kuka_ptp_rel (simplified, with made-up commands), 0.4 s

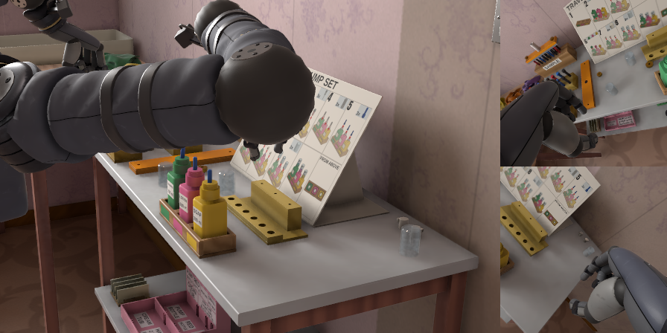R joints 132 72 -116 135 -105 74 -116, 441 -260 1063, 0 0 -100, 100 0 0, 20, tips 15 22 125, 15 71 126, 6 44 74, -10 40 66, -22 39 60. L joints 138 71 -122 135 77 -72 65, 440 259 1064, -1 1 -100, -100 0 1, 20, tips 15 -22 125, 15 -71 125, 6 -43 74, -10 -40 66, -21 -39 60. Torso joints 671. Base. Camera -307 -1013 1413, 65 68 -34, 73 -68 1

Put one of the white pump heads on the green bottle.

R: PTP_REL {A1 -0.34, A2 -0.40, A3 -0.15, A4 -0.58, A5 -0.10, A6 -0.36, A7 -0.12}
L: PTP_REL {A1 -0.38, A2 -0.42, A3 -0.14, A4 -0.58, A5 -0.08, A6 0.39, A7 -0.11}
L: GRIP(20.0)
SET_base({forward -110.8, left -0.1, turn_left 0.07})
